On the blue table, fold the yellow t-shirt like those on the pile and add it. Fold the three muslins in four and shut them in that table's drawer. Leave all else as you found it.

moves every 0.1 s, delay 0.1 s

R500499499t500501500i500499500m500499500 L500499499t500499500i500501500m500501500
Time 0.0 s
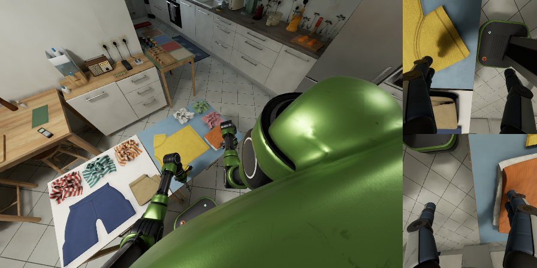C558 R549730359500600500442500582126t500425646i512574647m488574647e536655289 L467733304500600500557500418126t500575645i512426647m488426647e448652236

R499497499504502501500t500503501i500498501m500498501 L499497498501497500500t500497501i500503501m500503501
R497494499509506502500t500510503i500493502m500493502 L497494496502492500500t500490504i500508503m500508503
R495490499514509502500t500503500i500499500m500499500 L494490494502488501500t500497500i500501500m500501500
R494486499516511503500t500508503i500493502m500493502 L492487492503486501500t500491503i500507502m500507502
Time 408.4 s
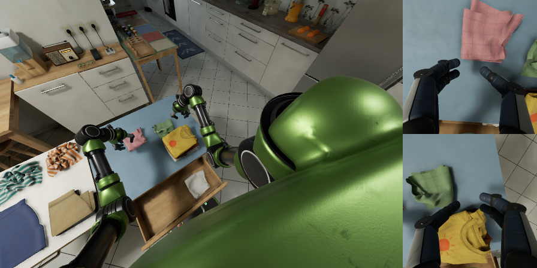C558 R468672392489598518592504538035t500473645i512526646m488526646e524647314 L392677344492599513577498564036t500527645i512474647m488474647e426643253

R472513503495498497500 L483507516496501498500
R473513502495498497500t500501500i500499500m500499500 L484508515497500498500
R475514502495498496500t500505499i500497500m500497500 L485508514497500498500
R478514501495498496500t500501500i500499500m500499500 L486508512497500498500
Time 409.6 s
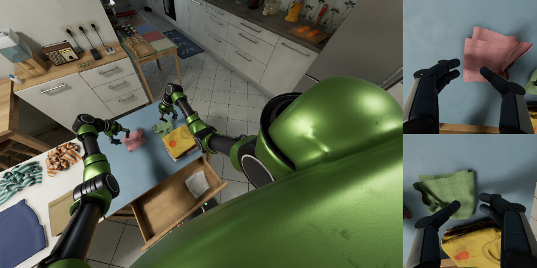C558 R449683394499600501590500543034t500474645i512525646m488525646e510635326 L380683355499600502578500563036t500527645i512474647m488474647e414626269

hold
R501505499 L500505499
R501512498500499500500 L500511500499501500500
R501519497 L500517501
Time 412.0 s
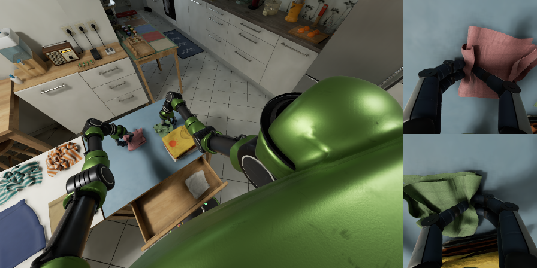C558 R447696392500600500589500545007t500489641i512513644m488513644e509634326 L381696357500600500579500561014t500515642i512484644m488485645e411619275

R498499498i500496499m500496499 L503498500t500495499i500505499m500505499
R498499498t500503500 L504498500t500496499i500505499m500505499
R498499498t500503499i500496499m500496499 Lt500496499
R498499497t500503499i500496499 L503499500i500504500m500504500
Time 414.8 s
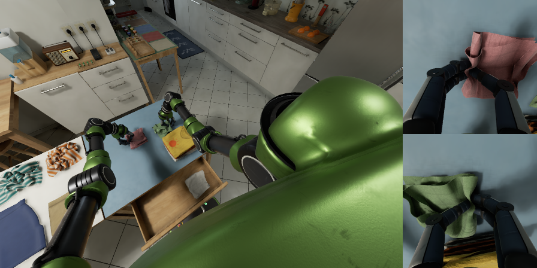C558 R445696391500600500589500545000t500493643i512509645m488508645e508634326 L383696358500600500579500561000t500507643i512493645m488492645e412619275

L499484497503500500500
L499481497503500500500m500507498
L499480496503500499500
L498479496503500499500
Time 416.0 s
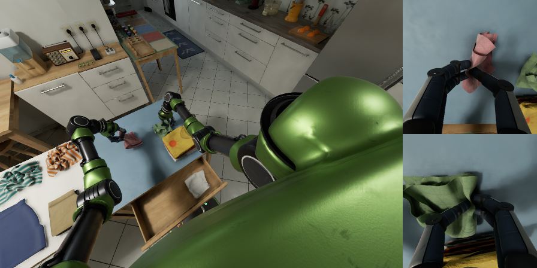C558 R445696391500600500589500545000t500493643i512508645m488508645e508634326 L381676353500599511578493563000t500507643i512494645m488494645e415631265

L505480488503499501500
L508481484503498501500
L510482481503498501500
L512483479503498501500
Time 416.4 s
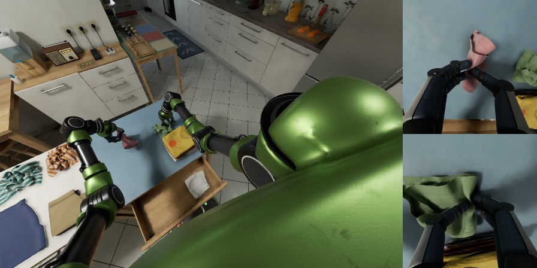C558 R445696391500600500589500545000t500493643i512508645m488508645e508634326 L382670349499599515576491564000t500507643i512494645m488494645e417635261

L512485479503498501500
L512487480503498500500
L511489482503498500500
L508491486503498500500
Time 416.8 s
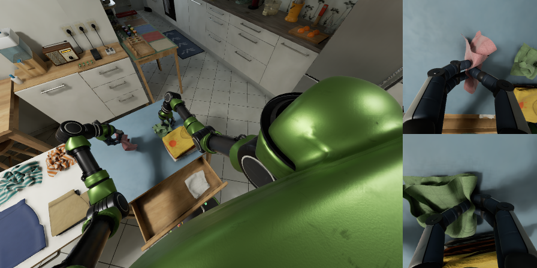C558 R445696392500600500589500545000t500493643i512508645m488508645e508634326 L386666344498598518575490565000t500507643i512494645m488494645e421640255

hold
hold
hold
hold
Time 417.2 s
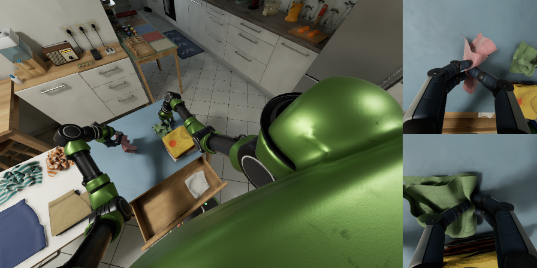C558 R445696392500600500589500545000t500493643i512508645m488508645e508634327 L388663340497598520574488566000t500507643i512494645m488494645e423643252

hold
hold
L500500500
hold
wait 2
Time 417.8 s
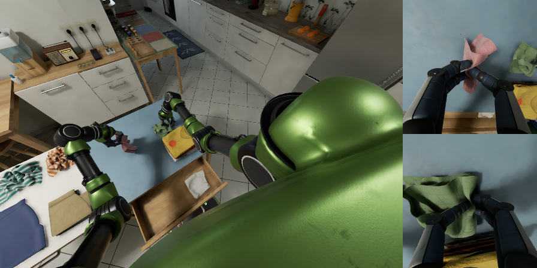C558 R445696392500600500589500545000t500493643i512508645m488508645e508634326 L387664341497598520574488566000t500507643i512494645m488494645e423643252

L506499495
L512499490501500500500
L518499484502500500500
L522499480
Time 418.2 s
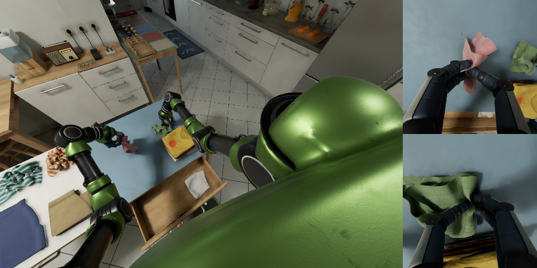C558 R445696391500600500589500545000t500493643i512508645m488508645e508634326 L390664339497598521574488566000t500507643i512494645m488494645e424643250

L525499477
L528499474501500500500
L531499472502500500500
L533499470
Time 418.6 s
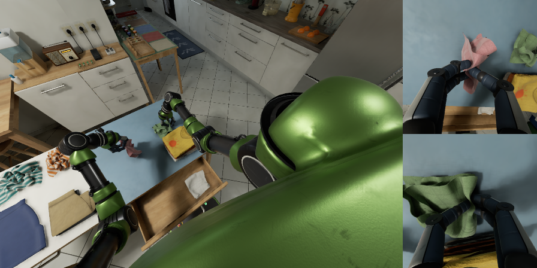C558 R445696392500600500589500545000t500493643i512508645m488508645e508634327 L398663332497597523574487566000t500507643i512494645m488494645e429648244

L535499469
L536499468501500499500
L537499467501500499500
L538499466502500499500
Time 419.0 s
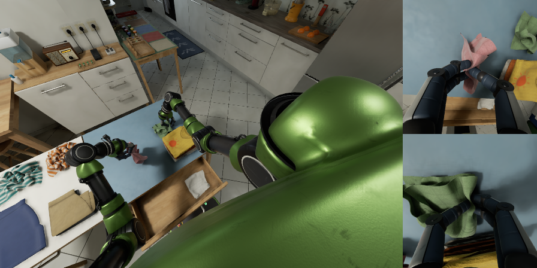C558 R445696392500600500589500545000t500493643i512508645m488508645e508634327 L409663322497597525574486566000t500507643i512494645m488494645e437653234

L539499466
L539499467
L539499468501500499500
L538499469502500499500
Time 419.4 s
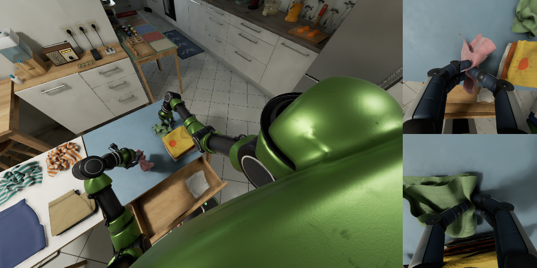C558 R445696392500600500589500545000t500493643i512508645m488508645e508634327 L422663311497597526574484566000t500507643i512494645m488494645e445656222

L537499470
L536499471
L536500473501501499500
L537501473500502499500
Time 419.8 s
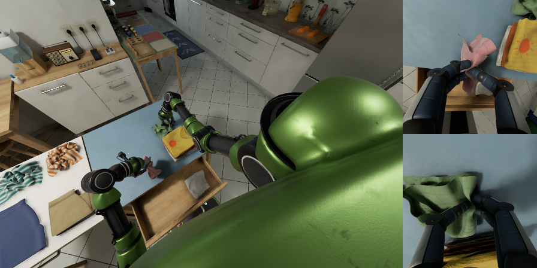C558 R445696392500600500589500545000t500493643i512508645m488508645e508634327 L434663302498596528574483566000t500507643i512494645m488494645e453657209

L538502474500503498500
L539502474499503498500
L539503474499503497500
L539504475
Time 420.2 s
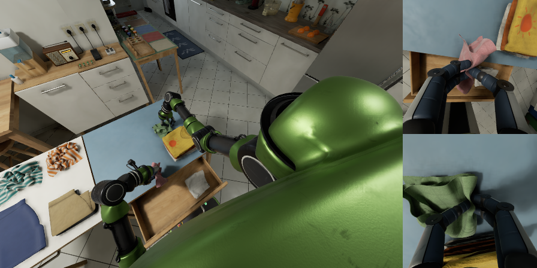C558 R445696392500600500589500545000t500493643i512508645m488508645e508634327 L446663294500596528575482563000t500507643i512494645m488494645e456655197

L538506477500503498500
L536506479500503498500
L531507482500503498500
L527508485499503497500
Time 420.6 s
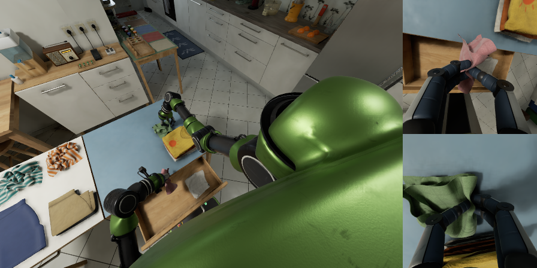C558 R445696392500600500589500545000t500493643i512508645m488508645e508634327 L459665286503596527577480561000t500507643i512494645m488494645e456653185

L522511489500503497500
L519515492500503497500
L516521493501503497500
L514526494501503497500
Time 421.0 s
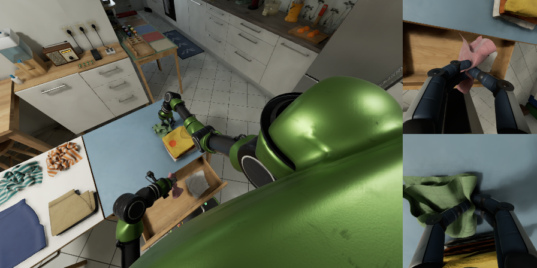C558 R445696392500600500589500545000t500493643i512508645m488508645e508634327 L465668283506596527578479559000t500507643i512494645m488494645e453650178

L512529495
L511530496501502498500
L510526496501502497500
L507521497502503497500
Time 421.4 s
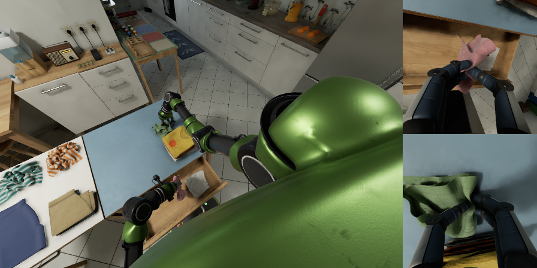C558 R445696392500600500589500545000t500493643i512508645m488508645e508634327 L470679282510596527579476556000t500507643i512494645m488494645e452648173

L505513498
hold
L501502499
hold
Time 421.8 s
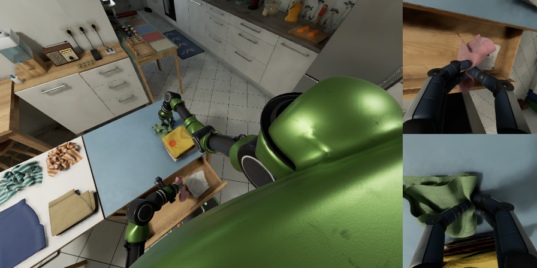C558 R445696392500600500589500545000t500493643i512508645m488508645e508634327 L472683281513595528580473554000t500507643i512494645m488494645e452647170

hold
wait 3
L505505502500500499500
L509512504501501497500
L514519507502502495500
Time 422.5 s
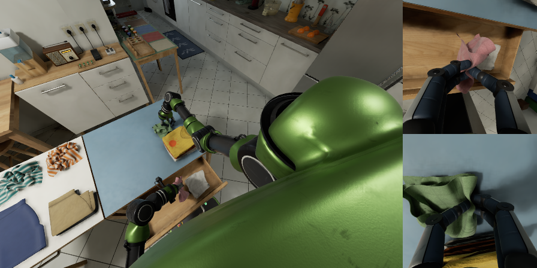C558 R445696392500600500589500545000t500493643i512508645m488508645e508634327 L472684281513595529580473554000t500507643i512494645m488494645e452647170

L515523508503502495500
L515525508503502495500
L512525506503502495500
L507523503503501495500
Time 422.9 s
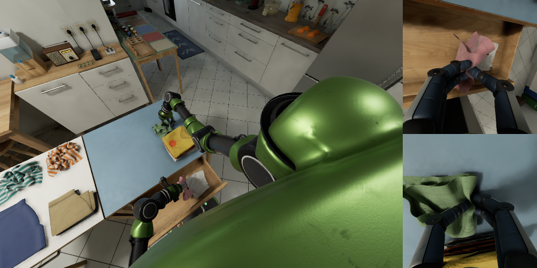C558 R445696392500600500589500545000t500493643i512508645m488508645e508634327 L476691284519593530579467552000t500507643i512494645m488494645e450648171

L503520500503501495500
L500518498503500496500
L499517497503500497500
L498517496502500498500
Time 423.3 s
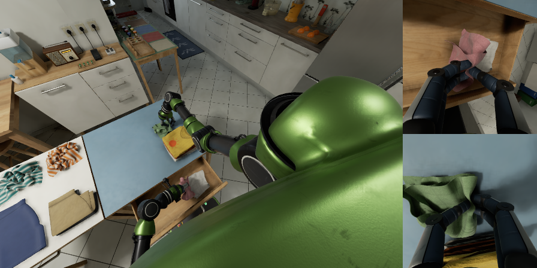C558 R445696392500600500589500545000t500493643i512508645m488508645e508634327 L478698285524591533578461550000t500507643i512494645m488494645e451648171

L496517496500500499500
L493517494
L490516493498500501500
L487516491
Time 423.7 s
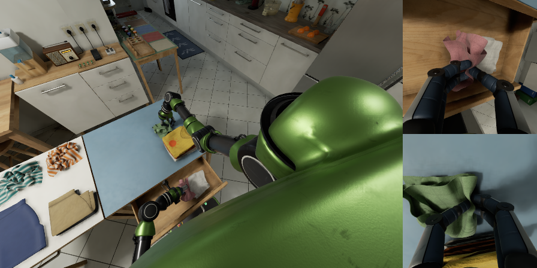C558 R445696392500600500589500545000t500493643i512508645m488508645e508634327 L477704284526590534577459549000t500507643i512494645m488494645e453647171

L486516490
L486516489498500501500
L486515489
L486515490497500502500
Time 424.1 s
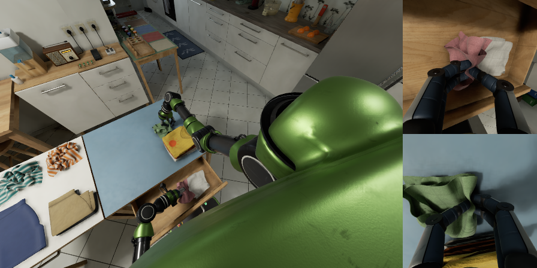C558 R445696392500600500589500545000t500493643i512508645m488508645e508634327 L472709281525591533578461550000t500507643i512494645m488494645e457647170

L486514490496499503500
L486514490496499504500
L485515489495499505500
L485515489495499505500
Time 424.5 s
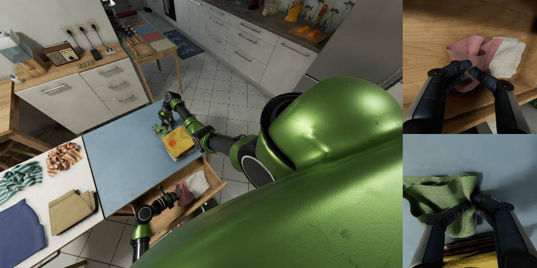C558 R445696392500600500589500545000t500493643i512508645m488508645e508634327 L468714277522593529578465552000t500507643i512494645m488494645e461647171

L485514489495500505500
L486512490496500505500
L487511491496500505500
L489509492496499504500
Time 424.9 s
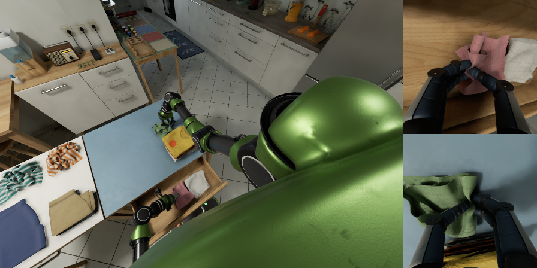C558 R445696392500600500589500545000t500493643i512508645m488508645e508634327 L462719274517595524580472554000t500507643i512494645m488494645e464647172

L492508494495499504500
L495505496
hold
L499500499
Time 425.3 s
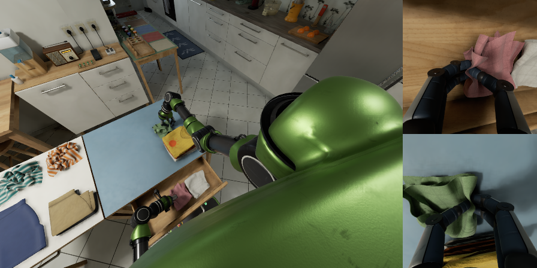C558 R445696392500600500589500545000t500493643i512508645m488508645e508634327 L459722272513597520580478555000t500507643i512494645m488494645e464647172

hold
hold
L499500499499500502500
L498501498498500504500t500497499i500502499m500503499
L497502497497500505500t500506501i500494500m500494500
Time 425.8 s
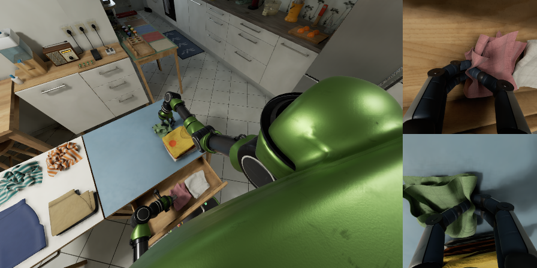C558 R445696392500600500589500545000t500493643i512508645m488508645e508634327 L459722272512597519580479556000t500507643i512494645m488494645e464647172

L496502497496499506500t500508502i500492501m500492501
L495501496495499507500t500517503i500483502m500484501
L494500496495499507500t500508502i500493501m500493501
L494500495495499507500t500511501i500489501m500489501
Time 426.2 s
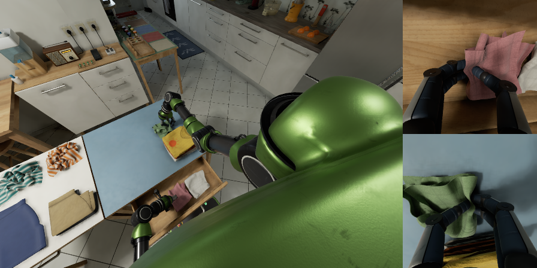C558 R445696392500600500589500545000t500493643i512508645m488508645e508634327 L457722271506599515581487557012t500515645i512486646m488486646e462647172

L493500495496499506500t500508500i500492500m500492500
L495499496
hold
hold
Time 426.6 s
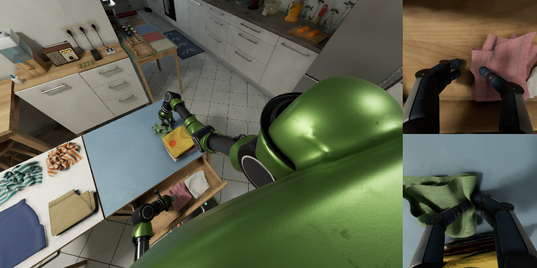C558 R445696392500600500589500545000t500493643i512508645m488508645e508634327 L455723269499600510581495558034t500526645i512475647m488475647e461647172

L500500499
hold
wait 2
L500495499500500501500
L500489499
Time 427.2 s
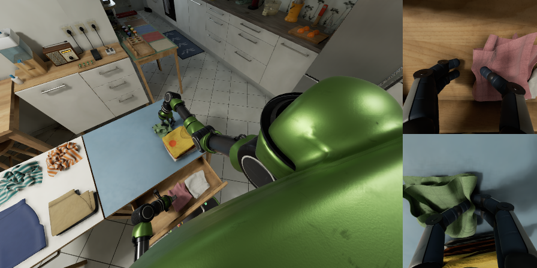C558 R445696392500600500589500545000t500493643i512508645m488508645e508634327 L455722269498600510581496558037t500528645i512474647m488474646e461647172

L500482499
L499478499500500501500
L499475499
L499473499499500502500
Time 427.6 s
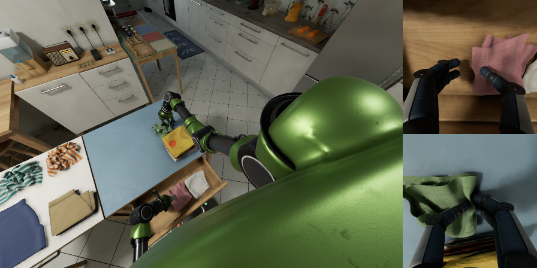C558 R445696392500600500589500545000t500493643i512508645m488508645e508634327 L454717269497599510581497558037t500528645i512474647m488474646e461647170

L499473499
L499474499
L500478499500500501500
L500482499
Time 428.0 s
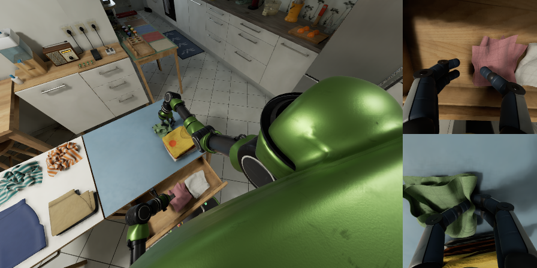C558 R445696392500600500589500545000t500493643i512508645m488508645e508634327 L454708269496600509581498558037t500528645i512474647m488474646e461646169

L500489499500500501500
hold
hold
hold
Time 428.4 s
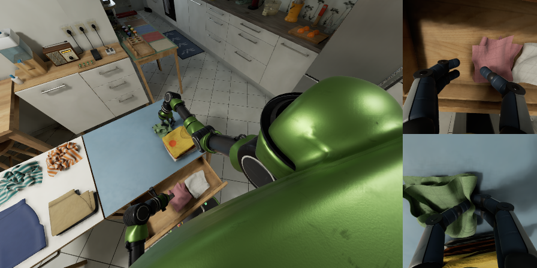C558 R445696392500600500589500545000t500493643i512508645m488508645e508634327 L454705268495599509581499558037t500528645i512474647m488474646e460646169

R500496499500500501500 L498494500501499501500
R500491499500500502500 L496488501502498501500
R499486499501500503500 L494480501503498502500
R499482499501500503500 L492476501503498502500
R498480499501500503500 L490473501503498502500
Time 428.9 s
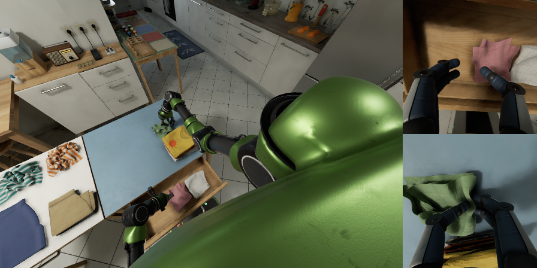C558 R445694392498600500589501545000t500493643i512508645m488508645e508634327 L453701269494599510580499560037t500528645i512474647m488474646e461646168

R498480499501500503500 L488472502502498501500
R498480499501500503500 L486472503503498501500
R497480498501500503500 L485474503503498501500
R496479497 L481477504503497502500
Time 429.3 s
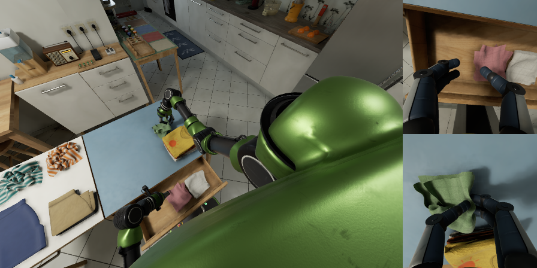C558 R444688392495600502589504545000t500493643i512508645m488508645e509635326 L449693270492599513579498561037t500528645i512474647m488474646e464646169

R495478497502500502500 L477479505503495502500
R495478496502501502500 L470480507504494501500
R494479496502501503500 L465482509504494501500
R493480495 L459483510504494501500
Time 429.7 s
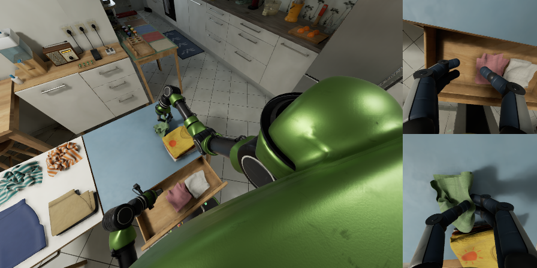C558 R442681391493600503589505545000t500493643i512508645m488508645e509636325 L441685272490598517576497565037t500528645i512474647m488474646e468647173

R493480495501500503500 L455483511504494502500
R493482494501500502500 L451484509504494502500
R493484494501500502500 L450485508505494502500
R492485493501501502500 L451487505505494502500
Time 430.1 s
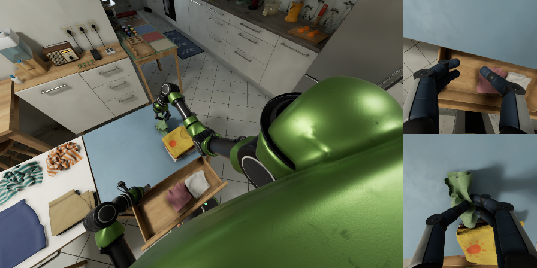C558 R440675390490599505589507544000t500493643i512508645m488507645e509636324 L427680275487597521571495570037t500528645i512474647m488474646e471651185

R491487492501501502500 L452489503504494501500
R490487491 L453491499504495501500
R489488490501500501500 L452492496504495501500
R488488489501500501500 L450492492504495501500
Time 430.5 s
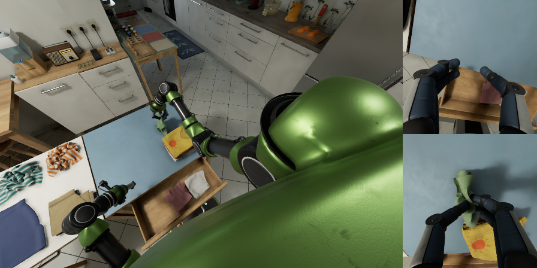C558 R437670387488599506590509544000t500493643i512508645m488507645e508637323 L411676277485596525567491574037t500528645i512474647m488474646e468654197

R488489488501500501500 L447492490504495501500
R488490487501501502500 L445493487504495502500
R488490487 L444494486505495502500
R488491487 L445494485504495501500
